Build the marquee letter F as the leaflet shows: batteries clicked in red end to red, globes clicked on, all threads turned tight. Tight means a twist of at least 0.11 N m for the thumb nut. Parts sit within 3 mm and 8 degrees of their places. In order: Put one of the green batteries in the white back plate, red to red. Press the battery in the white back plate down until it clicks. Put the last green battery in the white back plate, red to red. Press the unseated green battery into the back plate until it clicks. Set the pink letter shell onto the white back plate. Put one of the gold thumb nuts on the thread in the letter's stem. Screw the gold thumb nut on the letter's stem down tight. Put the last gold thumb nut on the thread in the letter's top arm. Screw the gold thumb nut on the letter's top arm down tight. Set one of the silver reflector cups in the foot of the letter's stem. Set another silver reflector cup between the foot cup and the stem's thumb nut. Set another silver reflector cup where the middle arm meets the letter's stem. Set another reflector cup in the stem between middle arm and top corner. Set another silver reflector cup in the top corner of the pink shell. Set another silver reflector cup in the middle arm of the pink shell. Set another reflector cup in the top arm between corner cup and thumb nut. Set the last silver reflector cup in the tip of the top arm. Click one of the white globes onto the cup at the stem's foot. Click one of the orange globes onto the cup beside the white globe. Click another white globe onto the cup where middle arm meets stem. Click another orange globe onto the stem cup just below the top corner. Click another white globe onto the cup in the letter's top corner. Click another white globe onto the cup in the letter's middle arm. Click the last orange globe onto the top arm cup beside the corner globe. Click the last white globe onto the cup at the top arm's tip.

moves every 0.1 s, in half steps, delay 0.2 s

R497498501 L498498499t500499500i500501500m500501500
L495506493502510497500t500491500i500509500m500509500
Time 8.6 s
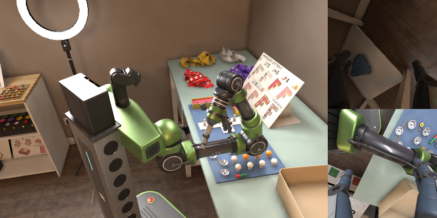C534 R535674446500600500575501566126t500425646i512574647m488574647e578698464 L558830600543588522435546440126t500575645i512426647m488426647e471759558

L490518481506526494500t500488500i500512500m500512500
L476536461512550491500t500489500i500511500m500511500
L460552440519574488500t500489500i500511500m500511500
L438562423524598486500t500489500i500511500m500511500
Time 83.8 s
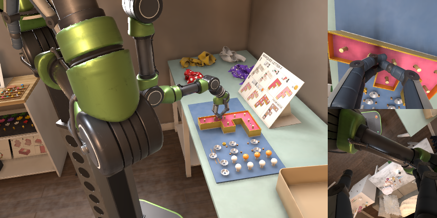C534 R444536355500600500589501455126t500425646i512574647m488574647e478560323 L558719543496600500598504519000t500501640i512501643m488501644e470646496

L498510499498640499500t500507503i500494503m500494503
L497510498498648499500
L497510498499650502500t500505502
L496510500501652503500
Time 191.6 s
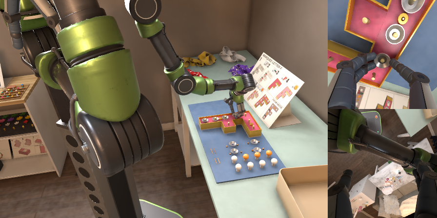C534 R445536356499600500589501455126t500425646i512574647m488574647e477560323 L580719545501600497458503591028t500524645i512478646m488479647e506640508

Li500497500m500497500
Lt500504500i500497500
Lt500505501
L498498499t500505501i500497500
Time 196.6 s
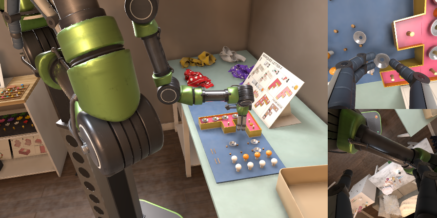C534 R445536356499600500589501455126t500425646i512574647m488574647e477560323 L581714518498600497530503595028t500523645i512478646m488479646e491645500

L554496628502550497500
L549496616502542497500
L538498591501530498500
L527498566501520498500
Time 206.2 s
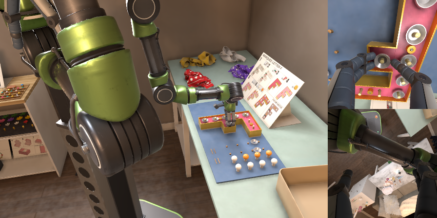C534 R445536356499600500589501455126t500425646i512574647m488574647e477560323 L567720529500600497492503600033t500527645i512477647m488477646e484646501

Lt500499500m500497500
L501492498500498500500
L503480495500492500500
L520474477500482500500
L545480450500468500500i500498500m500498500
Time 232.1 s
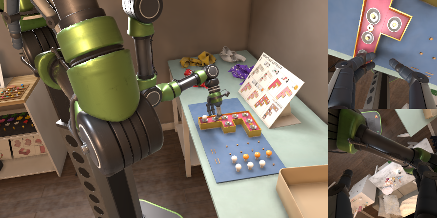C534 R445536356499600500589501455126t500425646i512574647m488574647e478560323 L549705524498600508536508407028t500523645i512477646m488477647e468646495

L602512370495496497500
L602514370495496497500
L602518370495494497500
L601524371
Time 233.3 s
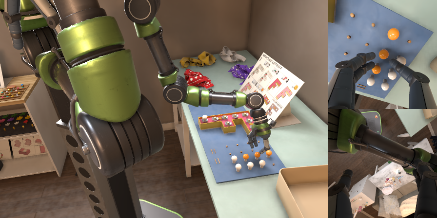C534 R445536356499600500589501455126t500425646i512574647m488574647e477560323 L589717471498600502542503409030t500524645i512477646m488477647e498643496

hold
hold
L499522502
L498542499
L498548499501502498500
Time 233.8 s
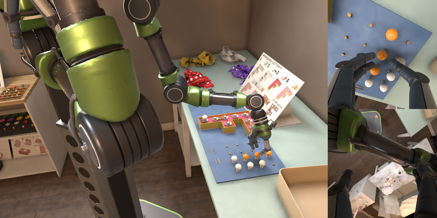C534 R445536356499600500589501455126t500425646i512574647m488574647e477560323 L589717470499600502542502409030t500524645i512477646m488477647e499643496

L500538500
L499522502
hold
hold
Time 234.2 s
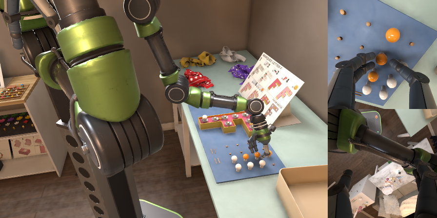C534 R445536356499600500589501455126t500425646i512574647m488574647e477560323 L589724470499600503542503409030t500524645i512477646m488477647e501642496

hold
hold
Lt500495500i500505500m500505500
hold
Lt500495500m500505500
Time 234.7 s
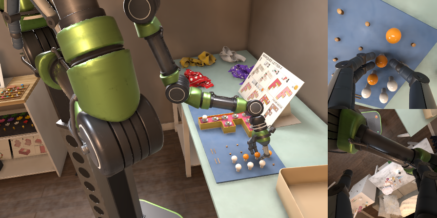C534 R445536356499600500589501455126t500425646i512574647m488574647e477560323 L589725470499600503542503409029t500524645i512477646m488477647e500642496

Lt500495500i500505500m500506500
Lt500495500i500505500m500505500
Lt500499500i500501500m500501500
Lt500488495i500508497m500509496
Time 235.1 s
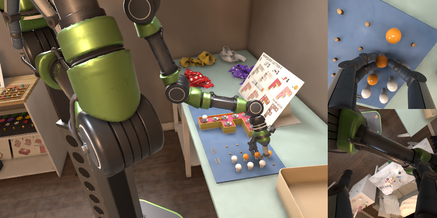C534 R445536356499600500589501455126t500425646i512574647m488574647e477560323 L589725470499600503542503409018t500518646i512482647m488483647e500642496

Lt500478489i500517493m500518492
Lt500471483i500523489m500523489
Lt500473485
L499486502i500524489m500524489
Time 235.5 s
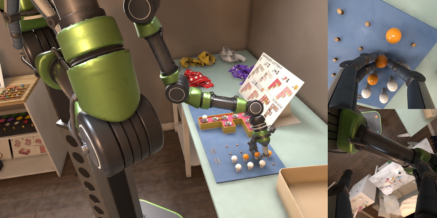C534 R445536356499600500589501455126t500425646i512574647m488574647e477560323 L589725470499600503542503409015t500515644i512483646m488484646e500642496

L499462502
L488440521
L469428554
L446434594
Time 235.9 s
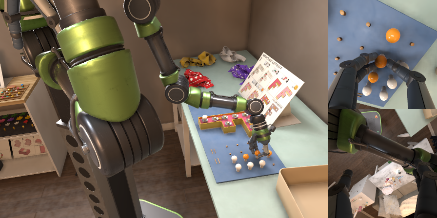C534 R445536356499600500589501455126t500425646i512574647m488574647e477560323 L589721471500600503542503409014t500515644i512483646m488484646e499643496

L428450622
L418464640
L414476647
L415484649
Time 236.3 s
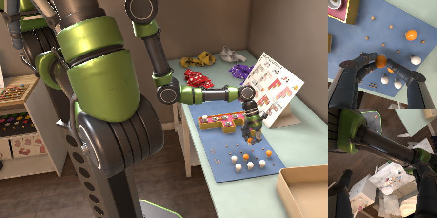C534 R445536356499600500589501455126t500425646i512574647m488574647e477560323 L580712488500600502542502409014t500515644i512483646m488484646e487645499

L415490649
L415492649
L412496650
L415498645
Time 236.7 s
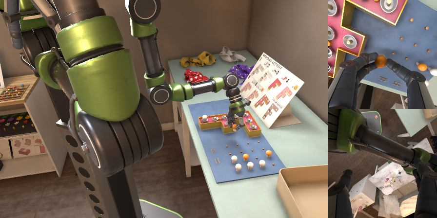C534 R445536356499600500589501455126t500425646i512574647m488574647e477560323 L567709512500600502542502409014t500515644i512483646m488484646e478646500

L421498634
L435498613t500475487
L450500587
L467500557
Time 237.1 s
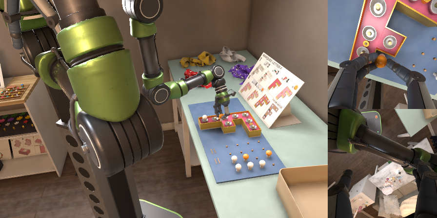C534 R445536356499600500589501455126t500425646i512574647m488574647e477560323 L555709534500600502542502409014t500515644i512483646m488484646e476646501

hold
hold
hold
hold
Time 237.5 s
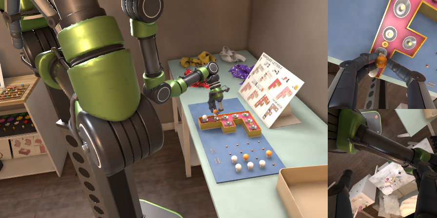C534 R445536356499600500589501455126t500425646i512574647m488574647e478560323 L551709541500600502541502409014t500515644i512483646m488484646e477646502

hold
L498512503
L497526505t500475488i500525488m500525488
L495536504
L496538502
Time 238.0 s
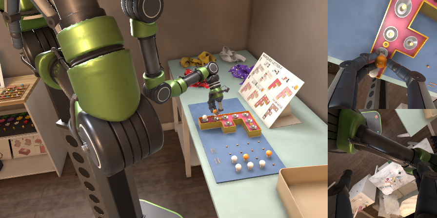C534 R445536356499600500589501455126t500425646i512574647m488574647e477560323 L551711541499600503542503409014t500515644i512483646m488484646e478646502

L499538502
L499536502
L499528502
L497524501
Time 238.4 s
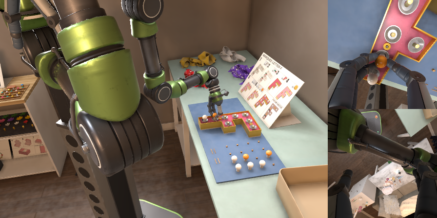C534 R445536356499600500589501455126t500425646i512574647m488574647e477560323 L551716542499600502542502409014t500515644i512484646m488484646e478646502

Lt500473485i500522490m500522490
hold
L498512503
L498500503
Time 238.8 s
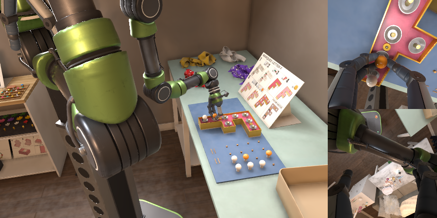C534 R444536355500600500589500455126t500425646i512574647m488574647e478560323 L551717541500600503542503409014t500515643i512483645m488485645e478646503

L498494503
L498488503
L498488503
hold
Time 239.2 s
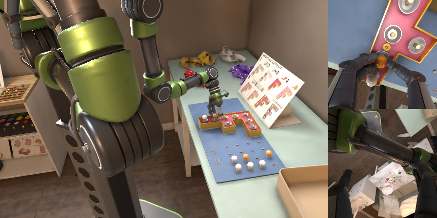C534 R445536356499600500589501455126t500425646i512574647m488574647e478560323 L551717541499600503542503409014t500515643i512483646m488484646e478646502

hold
hold
hold
hold
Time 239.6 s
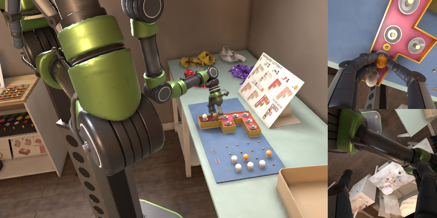C534 R445536356499600500589501455126t500425646i512574647m488574647e477560323 L551716542499600503542503409014t500515644i512483646m488484646e478646502

L497500501t500479490i500517493m500517493
L497504501t500493497i500506498m500506498
Lt500501500i500499500m500499500
L499496502t500502500i500498500m500498500
L500476500t500502500i500497500m500497500
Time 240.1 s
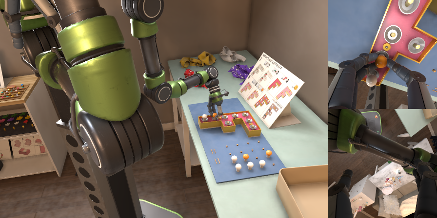C534 R445536356499600500589501455126t500425646i512574647m488574647e477560323 L551716542499600503542503409016t500516644i512483646m488484646e478646502

L499456497t500502500i500497500
L502440480
L504438456t500502500m500498500
L512456419t500503501i500499500m500497500
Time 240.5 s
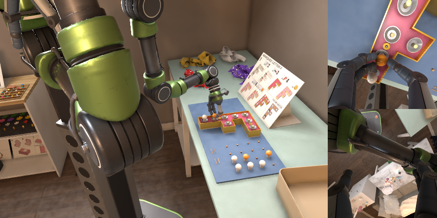C534 R445536356499600500589501455126t500425646i512574647m488574647e478560323 L551712542499600503542503409022t500519644i512479646m488481646e477646502

L517478385t500504501i500499500
L520494364497498501500
L521502355
L519508354
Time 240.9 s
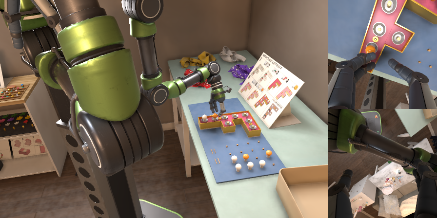C534 R445536356499600500589501455126t500425646i512574647m488574647e478560323 L553705528499600503542503409027t500522645i512478646m488478646e471646497

L522510353
L521514355
L522516353
L521520355
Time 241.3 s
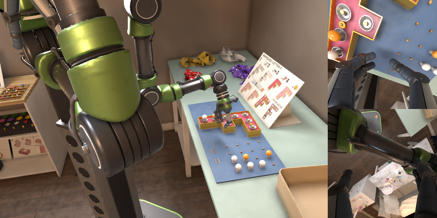C534 R445536356499600500589501455126t500425646i512574647m488574647e478560323 L556706507498600503542503409029t500523645i512478646m488478646e467646497

L521526358
L520532369
L516538387
L512540419
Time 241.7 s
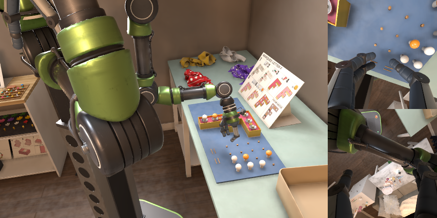C534 R445536356499600500589501455126t500425646i512574647m488574647e478560323 L559710481499600503542503409029t500523645i512478646m488478646e467646499

L508538449
L504528477
hold
hold
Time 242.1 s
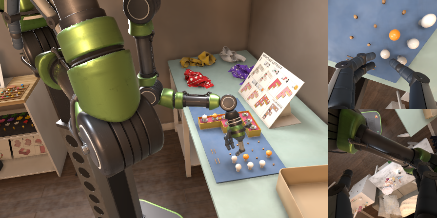C534 R445536356499600500589501455126t500425646i512574647m488574647e477560323 L561716468499600502542503409029t500523645i512478646m488478646e471646500

hold
hold
L500522500
L502542501
L502548501
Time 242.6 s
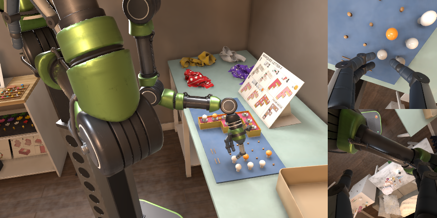C534 R445536356499600500589501455126t500425646i512574647m488574647e477560323 L561717467499600502542502409029t500523645i512478646m488478646e471646500

L500538500
L499522502
hold
L499502502
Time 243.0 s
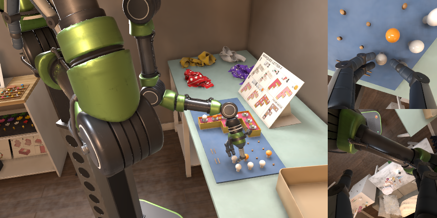C534 R445536356499600500589501455126t500425646i512574647m488574647e477560323 L562724467499600502542502409029t500523645i512478646m488478646e473646499

hold
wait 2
Lt500496500i500504500m500504500
hold
Lt500496500m500504500
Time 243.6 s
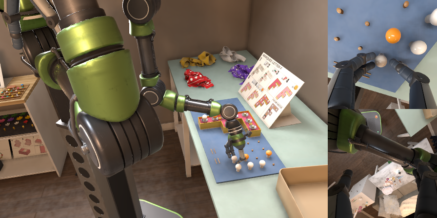C534 R445536356499600500589501455126t500425646i512574647m488574647e477560323 L562725467499600502542502409028t500523645i512478646m488478646e473646499

Lt500496500i500504500m500504500
Lt500496500m500504500
Lt500501500i500504500m500504500
Lt500495498i500503499m500504499
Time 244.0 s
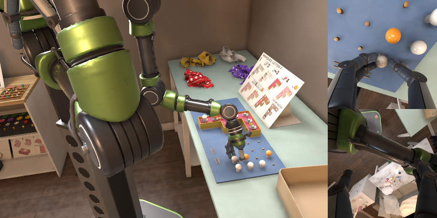C534 R445536356499600500589501455126t500425646i512574647m488574647e477560323 L562725467499600502542502409019t500519645i512482646m488482647e473646499

Lt500483492i500512495m500512495
Lt500473486i500519491m500519491
Lt500473486i500521491m500522490
L499486502i500521491
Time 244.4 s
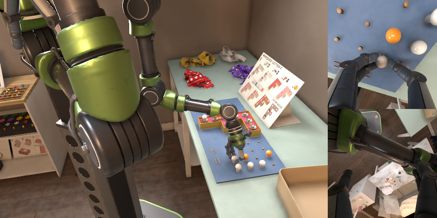C534 R445536356499600500589501455126t500425646i512574647m488574647e477560323 L562725467499600502542502409015t500516644i512484646m488484646e473646499

L499464502
L500444521
L499430557
L500434597
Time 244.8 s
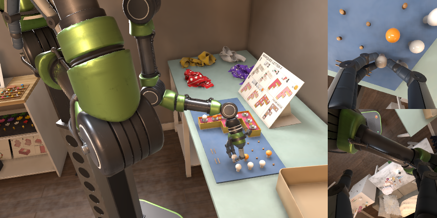C534 R445536356499600500589501455126t500425646i512574647m488574647e477560323 L562721467499600502542502409015t500515643i512484646m488484646e472646499

L501448632
L503464652
L503476661
L503484663
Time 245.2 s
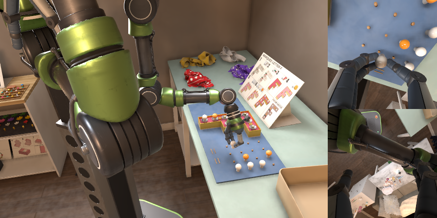C534 R445536356499600500589501455126t500425646i512574647m488574647e477560323 L562712485499600501542501409015t500515643i512484646m488484646e469646499

L502488665
L504492666
L501494667
L503496661
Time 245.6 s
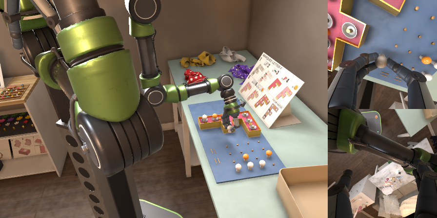C534 R445536356499600500589501455126t500425646i512574647m488574647e477560323 L564709511499600501542501409015t500515643i512484646m488484646e475646499

L501498648
L501498623t500476488i500522490m500522490
L502498593
L502498561
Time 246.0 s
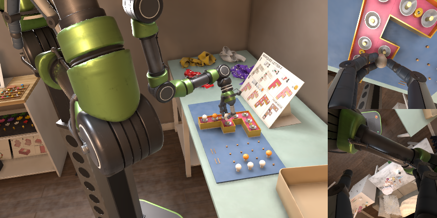C534 R445536356499600500589501455126t500425646i512574647m488574647e477560323 L565709535499600501542501409015t500515643i512484646m488484646e484646505

L499498534
hold
hold
hold
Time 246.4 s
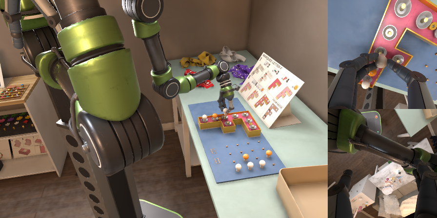C534 R445536356499600500589501455126t500425646i512574647m488574647e477560323 L565709543499600501542502409015t500516643i512484646m488484646e488645509

hold
L499506502
L496512502
L495518504
L496522502
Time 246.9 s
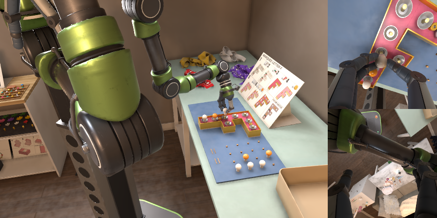C534 R445536356499600500589501455126t500425646i512574647m488574647e477560323 L565710543499600502542502409015t500516643i512484646m488484646e488645509

L497526501
L499532502
L499536502
L499534502
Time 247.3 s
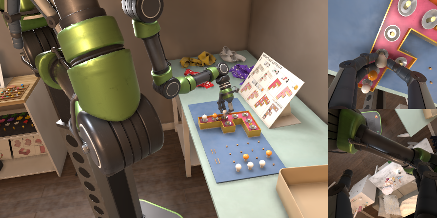C534 R445536356499600500589501455126t500425646i512574647m488574647e477560323 L565714543499600502542502409015t500516643i512484646m488484646e488645509

L497528501
L496526500
Lt500475487i500521491m500521491
L497522501
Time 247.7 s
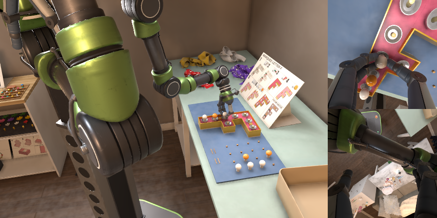C534 R444536355500600500589500455126t500425646i512574647m488574647e477560323 L565717543500600502542502409014t500515643i512484645m488484645e489644510

L497512501
L497502501
L497494501
L497490501
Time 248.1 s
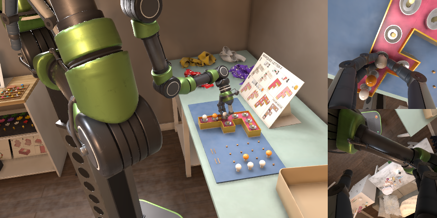C534 R445536355500600500589501455126t500425646i512574647m488574647e478560323 L565717543499600502542502409014t500515643i512484645m488484645e489645510

L497490501
hold
hold
L497492501
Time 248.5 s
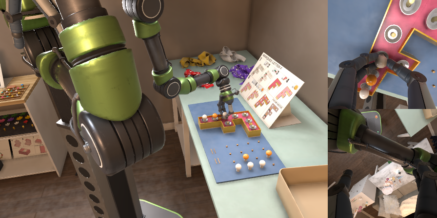C534 R445536356499600500589501455126t500425646i512574647m488574647e477560323 L565716543499600502542502409015t500515643i512484646m488484646e488645509

hold
hold
hold
L497500501t500482492i500515494m500515494
L497502501t500495498i500505499m500505499
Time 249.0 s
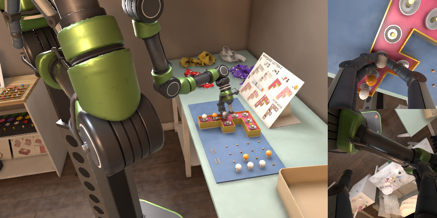C534 R445536356499600500589501455126t500425646i512574647m488574647e477560323 L565716543499600502542502409015t500515643i512484646m488484646e488645509

Lt500501500i500499500m500499500
L498494499t500502500i500498500m500498500
L498476499t500502500i500497500m500497500
L500456496
